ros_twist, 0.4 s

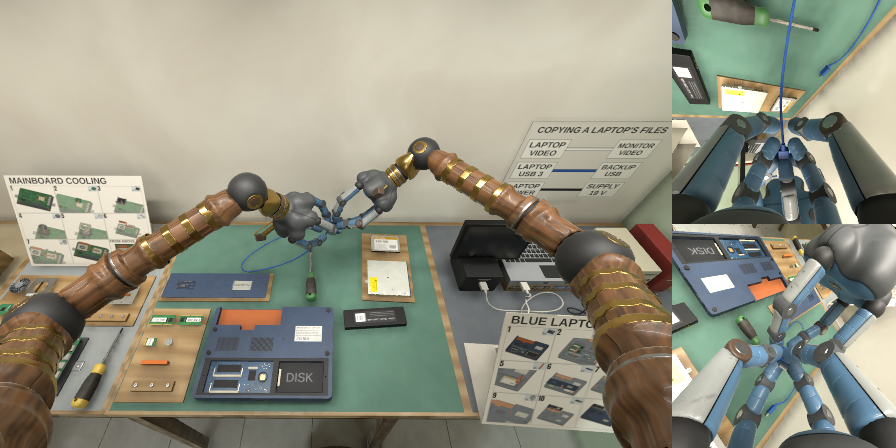R 716 -8 230, -26 76 -60, 95 32 0, 11, tips 0 -16 177, 11 0 175, 2 15 177, -14 -1 177. L 703 35 206, 32 -54 -78, 52 79 -33, 22, tips 0 21 179, 21 0 180, 0 -21 179, -22 0 179. Base. Camera 118 0 862, 68 0 -73, 0 -100 0

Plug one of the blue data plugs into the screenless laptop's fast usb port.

right_twist: {linear: {x: 0.000, y: 0.000, z: 0.000}, angular: {x: 0.00, y: 0.00, z: 0.00}}
right_gripper: {position: 0.000}
right_thumb: {thumb_x: 0.000, thumb_y: 0.000, thumb_z: 0.000}
right_index: {index_x: 0.000, index_y: 0.000, index_z: 0.000}
right_middle: {middle_x: 0.000, middle_y: 0.000, middle_z: 0.000}
right_ring: {ring_x: 0.000, ring_y: 0.000, ring_z: 0.000}
left_twist: {linear: {x: 0.003, y: -0.011, z: 0.007}, angular: {x: 0.00, y: 0.00, z: 0.00}}
left_gripper: {position: 0.000}
left_thumb: {thumb_x: 0.000, thumb_y: -0.037, thumb_z: -0.023}
left_index: {index_x: -0.056, index_y: 0.000, index_z: -0.035}
left_middle: {middle_x: 0.002, middle_y: 0.056, middle_z: -0.036}
left_ring: {ring_x: 0.055, ring_y: 0.001, ring_z: -0.034}
cmd_vel: {linear: {x: 0.000, y: 0.000}, angular: {z: 0.000}}
